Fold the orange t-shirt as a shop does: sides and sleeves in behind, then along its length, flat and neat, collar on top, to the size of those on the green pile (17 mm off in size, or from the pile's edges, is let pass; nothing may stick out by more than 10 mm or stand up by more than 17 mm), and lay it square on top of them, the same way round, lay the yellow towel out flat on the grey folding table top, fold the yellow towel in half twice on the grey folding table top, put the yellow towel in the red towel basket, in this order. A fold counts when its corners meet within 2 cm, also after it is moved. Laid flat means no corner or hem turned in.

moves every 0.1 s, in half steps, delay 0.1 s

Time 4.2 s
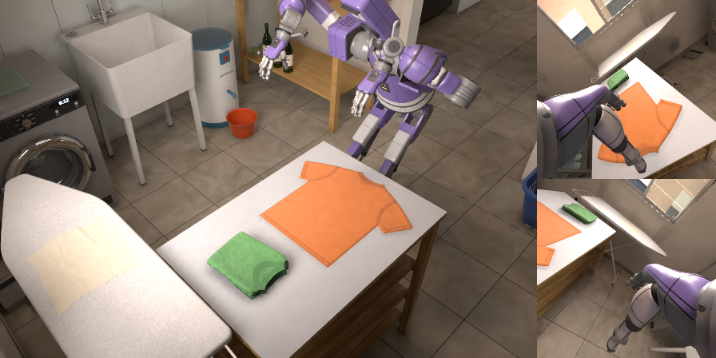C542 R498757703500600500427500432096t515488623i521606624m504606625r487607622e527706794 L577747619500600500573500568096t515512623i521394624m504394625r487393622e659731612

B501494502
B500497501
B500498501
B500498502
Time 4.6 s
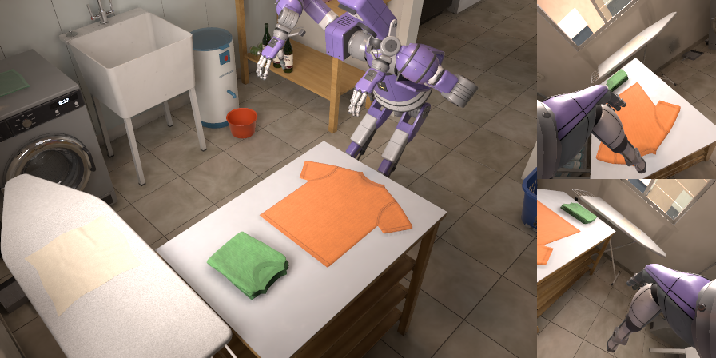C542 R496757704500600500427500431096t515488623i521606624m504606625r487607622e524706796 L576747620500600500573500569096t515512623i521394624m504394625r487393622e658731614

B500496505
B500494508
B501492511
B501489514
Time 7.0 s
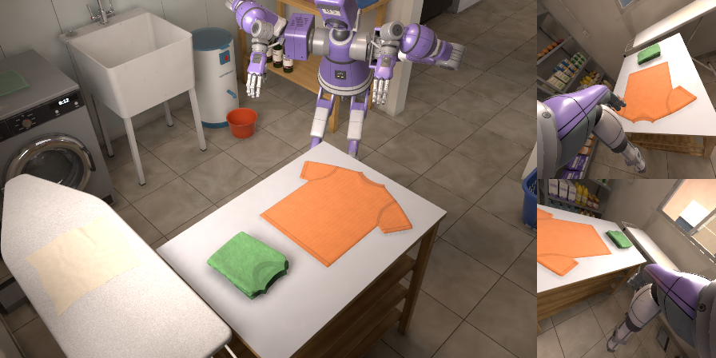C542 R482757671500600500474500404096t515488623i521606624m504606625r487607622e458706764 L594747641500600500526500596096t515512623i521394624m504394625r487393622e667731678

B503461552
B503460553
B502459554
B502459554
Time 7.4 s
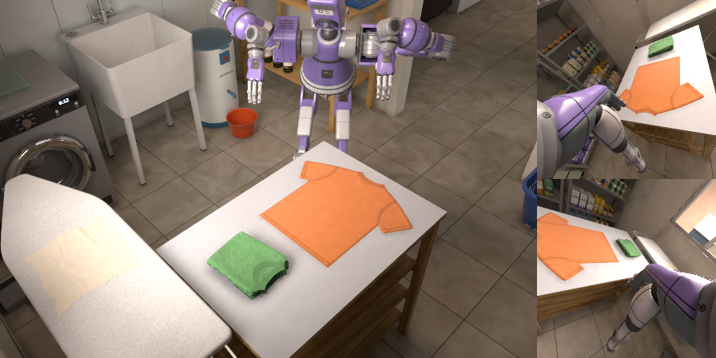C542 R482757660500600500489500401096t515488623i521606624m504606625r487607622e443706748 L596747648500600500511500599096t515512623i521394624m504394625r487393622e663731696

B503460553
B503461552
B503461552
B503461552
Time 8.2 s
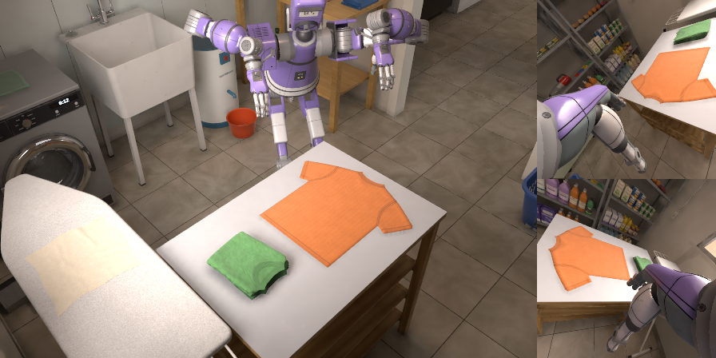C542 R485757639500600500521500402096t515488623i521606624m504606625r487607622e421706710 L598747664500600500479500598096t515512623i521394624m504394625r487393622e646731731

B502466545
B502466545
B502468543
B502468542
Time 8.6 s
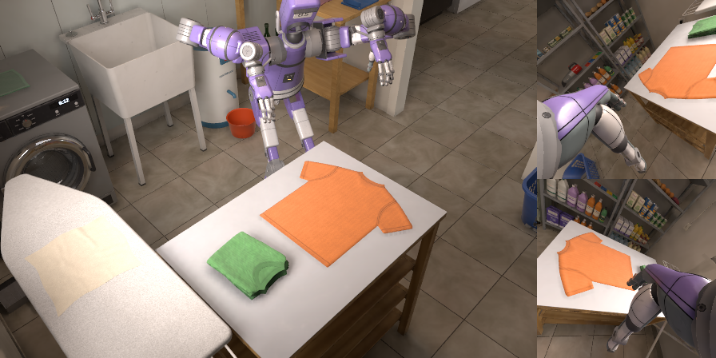C542 R489757630500600500535500406096t515488623i521606624m504606625r487607622e416706692 L597747671500600500465500594096t515512623i521394624m504394625r487393622e635731744

B502470540
B502472537
B501474535
B501475533
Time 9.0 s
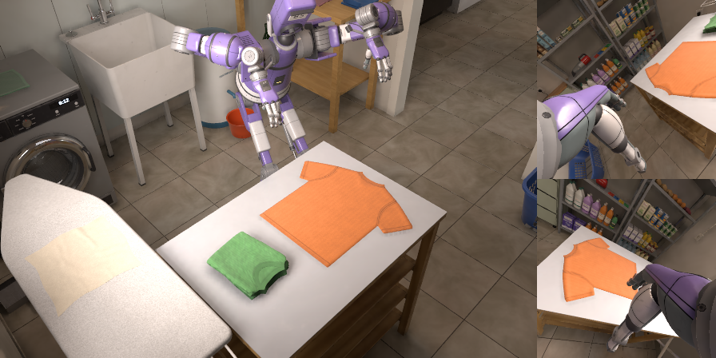C542 R493757623500600500546500411096t515488623i521606624m504606625r487607622e413706675 L595747677500600500454500589096t515512623i521394624m504394625r487393622e624731754

B501477531
B501479528
B501480526
B501483523
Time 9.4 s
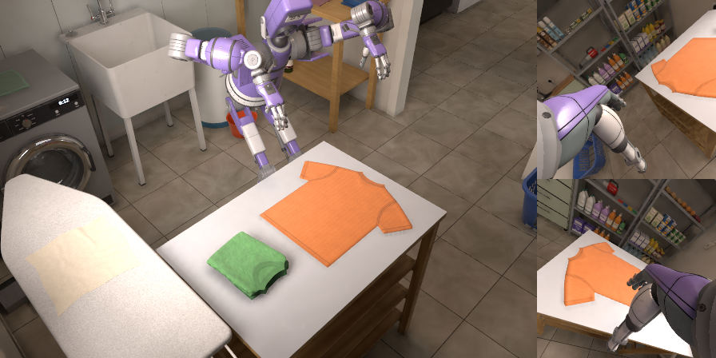C542 R497757618500600500555500416096t515488623i521606624m504606625r487607622e412706663 L594747682500600500446500584096t515512623i521394624m504394625r487393622e615731761

B501484521
B500487517
B500489515
B500491512
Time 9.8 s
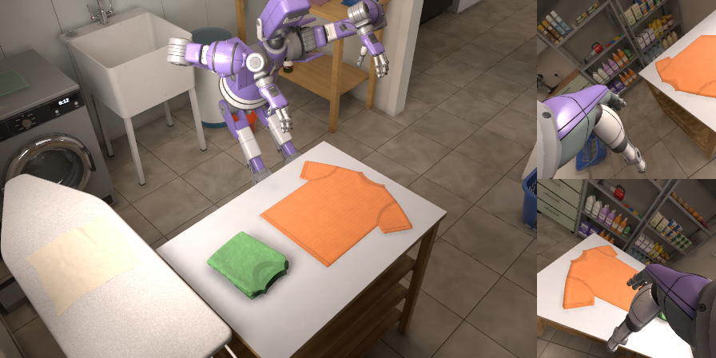C542 R500757615500600500560500420096t515488623i521606624m504606625r487607622e412706654 L592747684500600500440500580096t515512623i521394624m504394625r487393622e608731765

B500493509
B500495506
B500497504
hold
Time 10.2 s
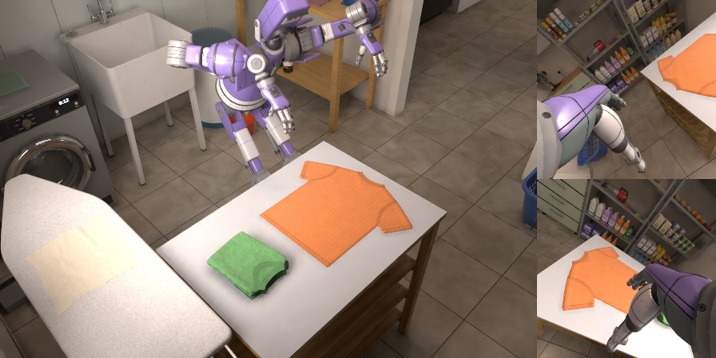C542 R502757614500600500562500422096t515488623i521606624m504606625r487607622e413706650 L592747686500600500438500578096t515512623i521394624m504394625r487393622e605731767

B502497500
B504493500
B505489502
B506486503
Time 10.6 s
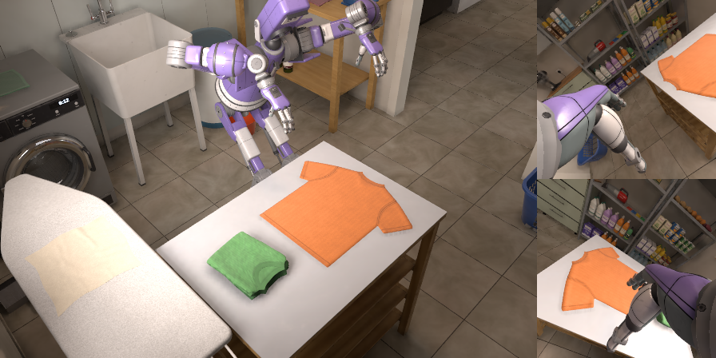C542 R502757613500600500562500422096t515488623i521606624m504606625r487607622e412706648 L591747685500600500438500578096t515512623i521394624m504394625r487393622e604731766

B508483503
B510479503
B512475503
B513473504
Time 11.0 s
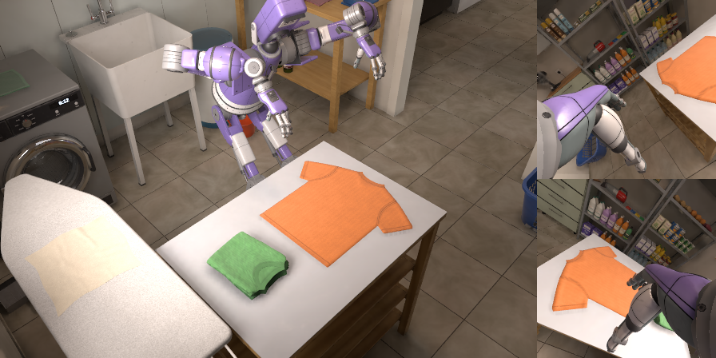C542 R499757606500600500563500422096t515488623i521606624m504606625r487607622e409706640 L588747679500600500437500578096t515512623i521394624m504394625r487393622e601731760

B513471505
B514469505
B516466505
B517465505
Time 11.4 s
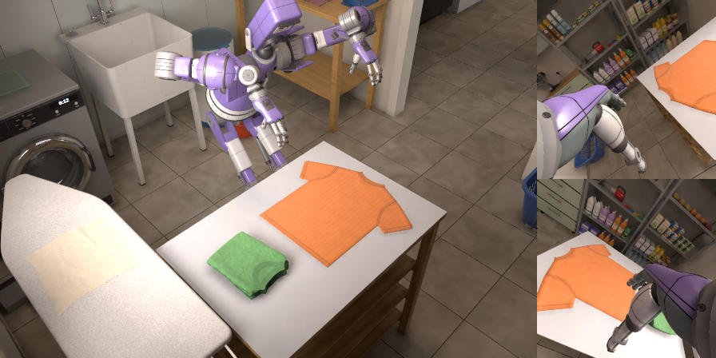C542 R495757593500600500564500423096t515488623i521606624m504606625r487607622e404706627 L583747668500600500436500577096t515512623i521394624m504394625r487393622e594731749

B518463506
B518462506
B518462506
B517462505
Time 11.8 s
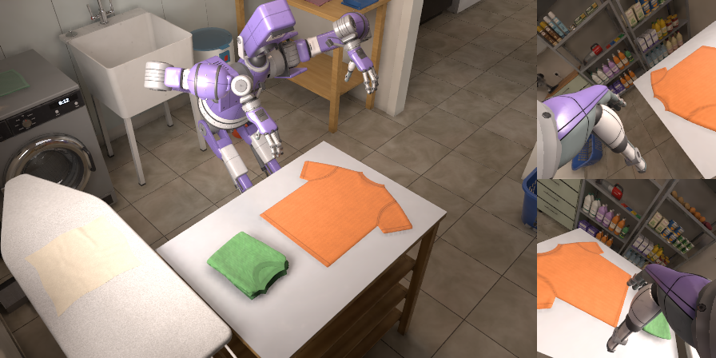C542 R489757577500600500565500424096t515488623i521606624m504606625r487607622e399706609 L576747653500600500435500576096t515512623i521394624m504394625r487393622e586731735

B518462505
B518462506
B517463506
B517464506
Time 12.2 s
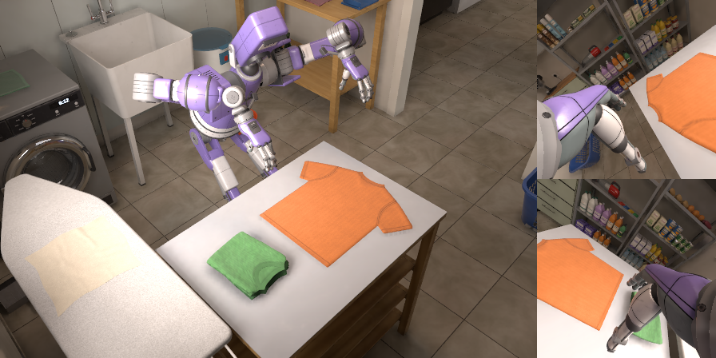C542 R484757561500600500567500425096t515488623i521606624m504606625r487607622e393706592 L569747638500600500433500575096t515512623i521394624m504394625r487393622e578731720

B516466505
B515468505
B514470504
B513472504
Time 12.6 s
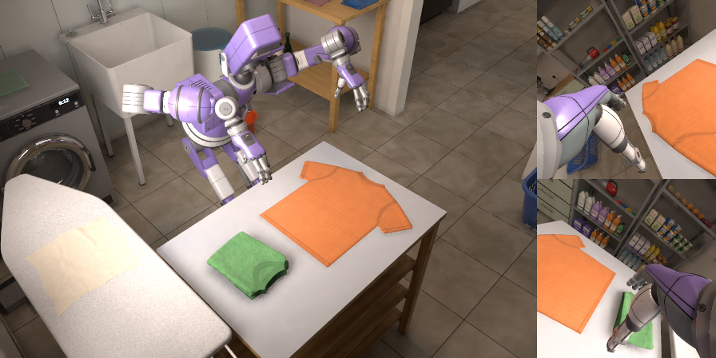C542 R480757546500600500568500427096t515488623i521606624m504606625r487607622e388706575 L564747625500600500432500573096t515512623i521394624m504394625r487393622e571731707

B512475504
B510479503
B508482503
B507486502
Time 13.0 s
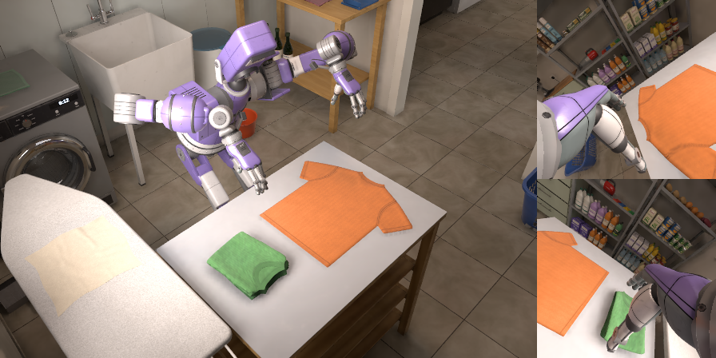C542 R476757535500600500569500427096t515488623i521606624m504606625r487607622e384706563 L560747615500600500431500573096t515512623i521394624m504394625r487393622e566731697

B505489502
B503492501
B502496501
hold
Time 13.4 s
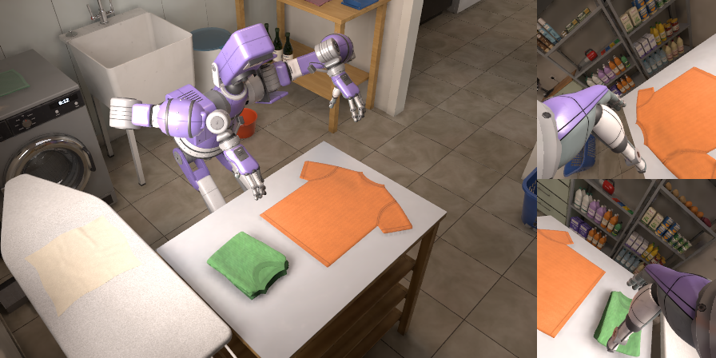C542 R475757530500600500569500428096t515488623i521606624m504606625r487607622e383706558 L558747610500600500431500572096t515512623i521394624m504394625r487393622e564731692

hold
hold
hold
hold
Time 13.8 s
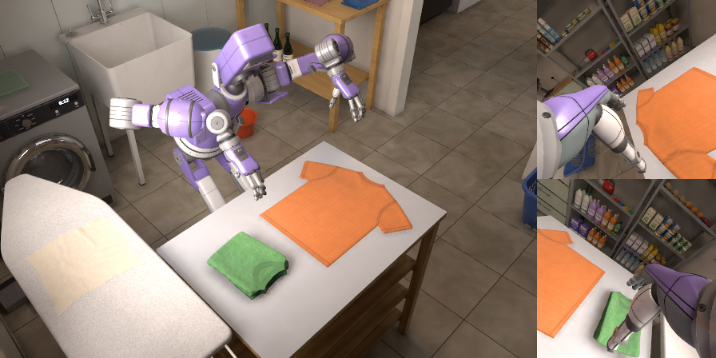C542 R475757530500600500569500428096t515488623i521606624m504606625r487607622e383706557 L558747610500600500431500572096t515512623i521394624m504394625r487393622e564731692

hold
R502502501 L499504502500502500500m500501500r500501500
R505516512500498500500t500506501i500494501m500494500r500494500 L488522508500514500500t500494501i500506501m500506500r500506500
R508532525500494500500t500511501i500489501m500488500r500488500 L477540512500526500500t500489501i500511501m500512500r500512500
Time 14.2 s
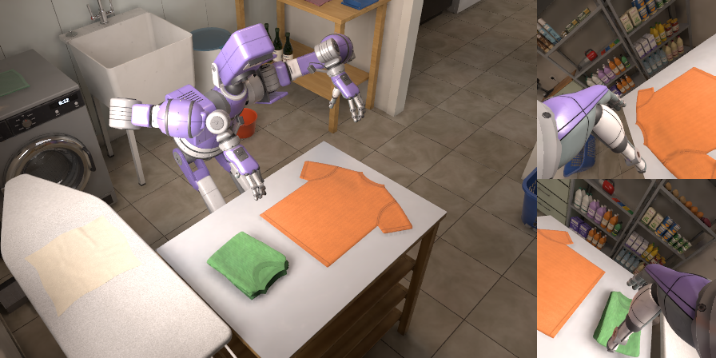C542 R475757530500600500569500428096t515488623i521606624m504606625r487607622e383706557 L558747610500600500431500573096t515512623i521394624m504394625r487393622e564731692

R512540530500494500500t500511501i500488501m500488500r500488500 L473550517500532500500t500488501i500512501m500512500r500512500
R513540529500494500500t500512500i500488500m500488500r500488500 L473550517500534500500t500487500i500512500m500512500r500512500
R513540529500494500500t500512500i500489500m500488500r500488500 L473548517500534500500t500488500i500511500m500512500r500512500
R512540530500494500500t500512500i500490500m500488500r500488500 L470550517500534500500t500488500i500510500m500512500r500512500
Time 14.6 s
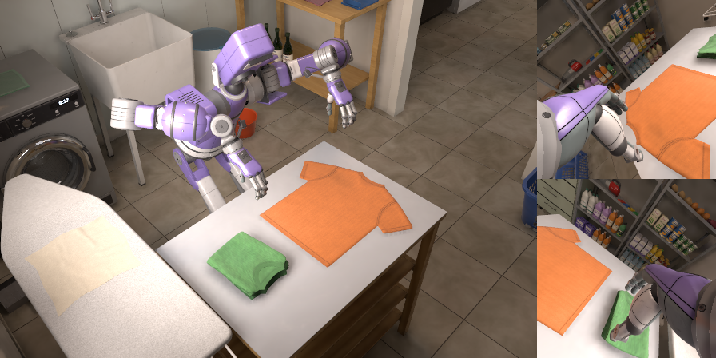C542 R477765536500600500572500431075t515501624i521591626m504592625r488592622e385706556 L553757613501600500449500586074t515498624i521409626m504408625r488408622e563738700

R512540530500494500500t500512500i500489500m500488500r500488500 L470550517499534502500t500488500i500511500m500512500r500512500
R511538527500494500500t500502500i500499500m500499500r500495500 L473550517500532503500t500497500i500502500m500501500r500505500
R511538527501494498500t501513498i500493499m500497499r500496500 L475550515502532501500t501486498i500508499m500503499r500504500
R513540529501494498500t500502500i500496500m500496500r500497500 L475550515500534500500t500499500i500504500m500504500r500503500
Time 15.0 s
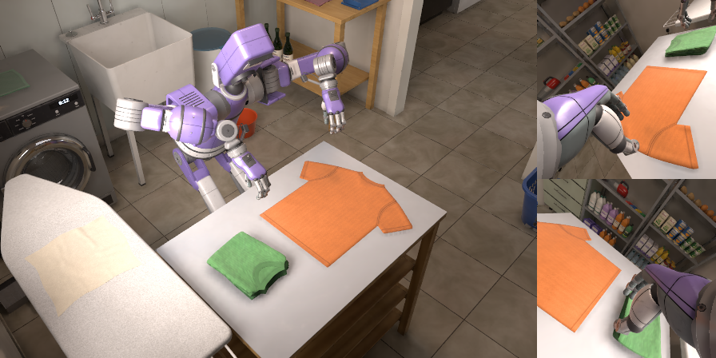C542 R480774542499600499575500434049t515514624i521579626m504579625r488578622e389706555 L546768617500600500472500596048t515485624i521421626m504421625r488422622e561743709

R512540530500494500500t500503500 L472550516500534500500t500498500
R512538530500494500500t500502500i500498500m500499500 L472548518500532500500t500496500i500503500m500501500
R512538530500494500500t501516497i500491498m500497499 L473548517499532502500t501482497i500510498m500503499
R511540527500494500500t500501500i500498500m500499500 L475550515499530502500t499501500i500499500m500501500
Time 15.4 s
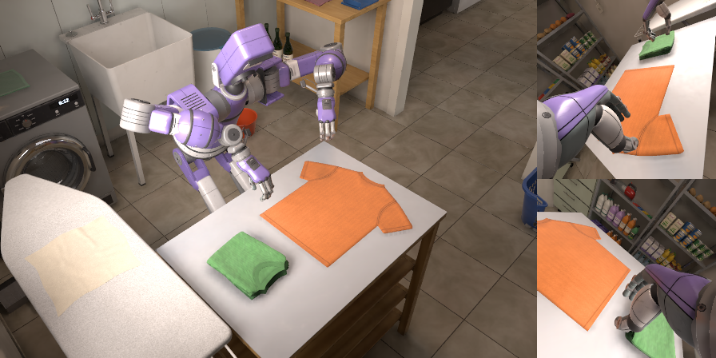C542 R483782549500600500578500438041t515519624i521575626m504576625r488575622e394705552 L540779621501600500498500600039t516480624i521426626m504425625r488425622e558747716

R508546519500494500500t499495501i500503500 L477554512500524500500t499507501i500496501
R504554511500494500500i500505501 L482560509500516500500i500495501
R502556510501494498500 L486560507502512501500
R501556511501494498500 L489556507502510501500
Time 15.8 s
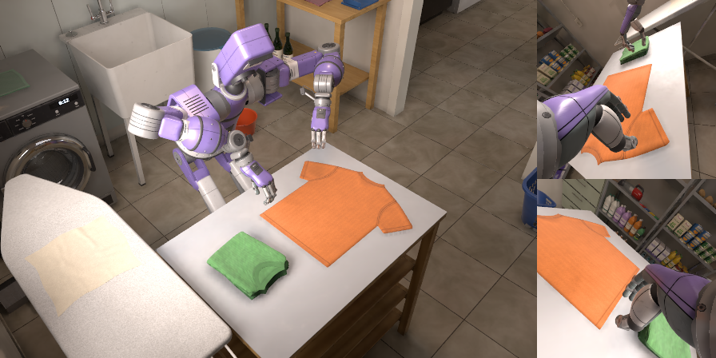C542 R484793553500600500581500441039t515520624i521574625m504575625r488575622e401708548 L535791623500600500516500599039t515480624i521426626m504426625r488425622e555750720

R501556511500494500500 L493536505
R502550510500494500500 L499512502500502500500
R502532504 L500500500
hold
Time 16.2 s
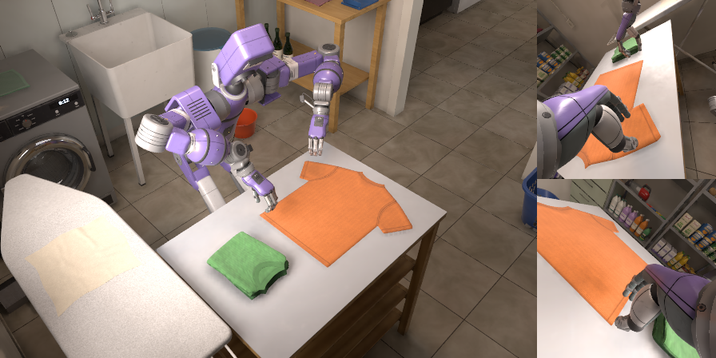C542 R485804556500600500584500445040t515519624i521575626m504575625r488575622e406716542 L534799625500600500521500598040t515480624i521426626m504426625r488425622e555751720

R500500500
hold
L500502500500502500500
R502506501500494500500 L496510499500510500500
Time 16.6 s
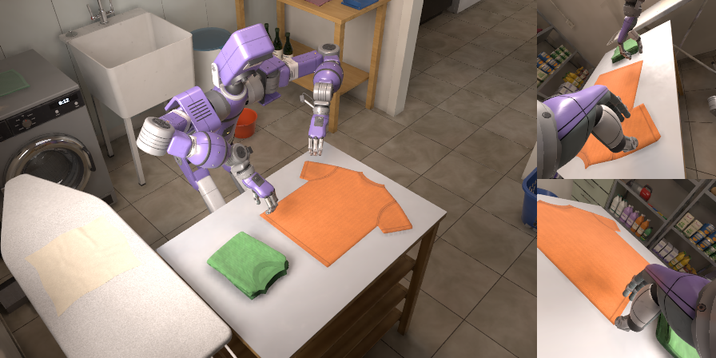C542 R485806556500600500584500445040t515519624i521575626m504575625r488575622e407717541 L534799625500600500521500598040t515480624i521426626m504426625r488425622e555751720

R503510503499488502500 L492520501500520500500
R503512503499486502500 L489524501500524500500
R503514505500486500500 L489524501498524499500
R501516506500490500500 L491528505498516499500
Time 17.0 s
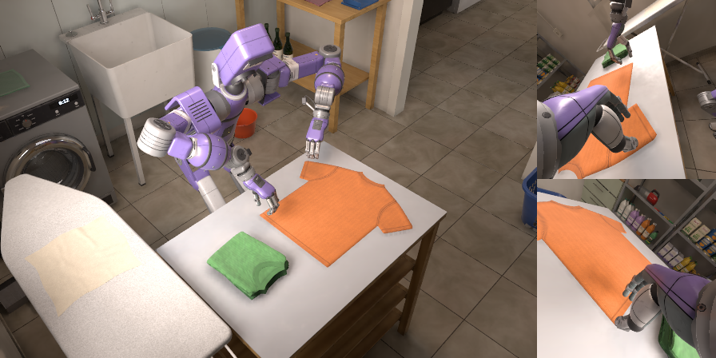C542 R486808556500600499588500453040t515519624i521575626m504575625r488575622e407717541 L532803625500600500535500594040t515481624i521426626m504426625r488425622e556752719

R499516504500494500500 L492532506500508500500
R497516503500496500500 L494534508502504501500
R499516502500496500500 L495532506500504500500
R499516502 L497528503
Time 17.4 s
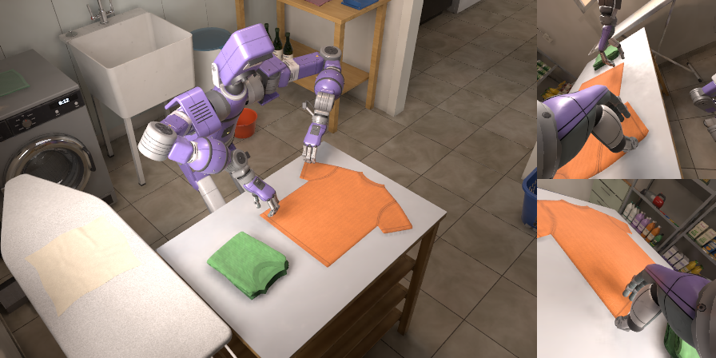C542 R485812557500600499590500457040t515519624i521575626m504575625r488575622e408720540 L530810626500600500541500591040t515481624i521426626m504426625r488425622e556754719

R500518500 L499524502
R500516500 L500522500
R500516500 L500522500
L500514500
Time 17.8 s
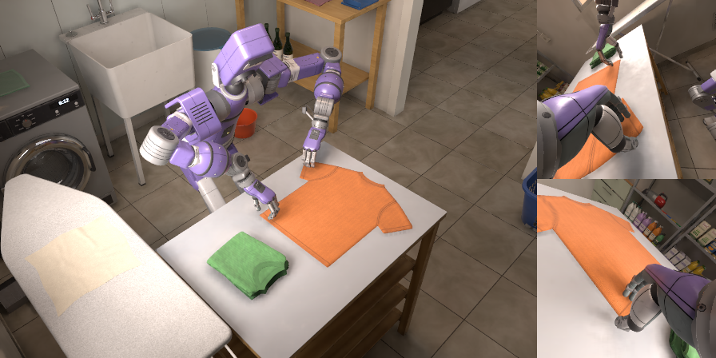C542 R485815557500600499591500458040t515519624i521575626m504575625r488575622e409723538 L530815626500600500542500591040t515481624i521426626m504426625r488425622e556755719

hold
R500500500
hold
L500500500
R500502500 L500502500
R500504500 L500504500
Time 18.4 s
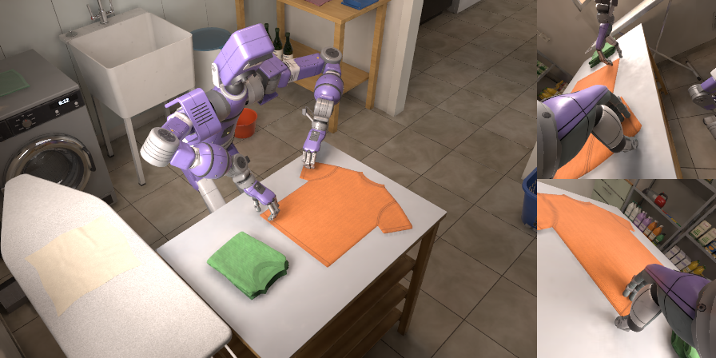C542 R485816557500600499591500458040t515519624i521575626m504575625r488575622e409724538 L530816626500600500542500591040t515481624i521426626m504426625r488425622e556756719

R500504500 L500504500
R500504500 L500504500
R498504499 Li500499500
Lm500499500
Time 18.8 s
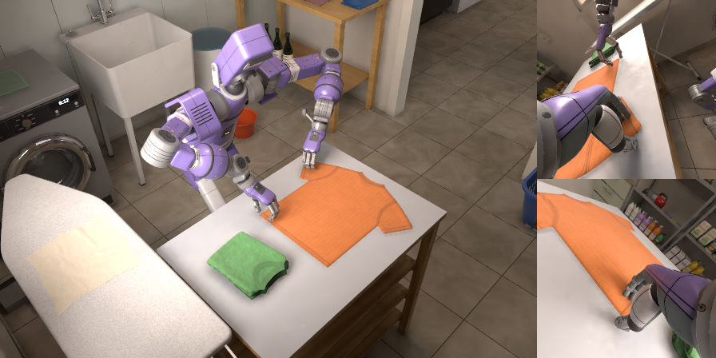C542 R485817557500600499591500458040t515519624i521574625m504574625r488575622e409725538 L530817626500600500542500591039t515481624i521426625m504426625r488425622e556756719

hold
R500504500
Rt500504500i500497500m500498500r500497500 L500504500t500497500i500502500m500502501r500503500
R501504498t500506500i500495500m500495500r500495500 L500504497t500494500i500505500m500504500r500505500e505494494
R504504498502500501500i500495500r500495500 L498504496m500505500r500505500
R504504498t500505500i500494500m500496500r500495500 L498504496t500495500i500505500m500505500r500505500
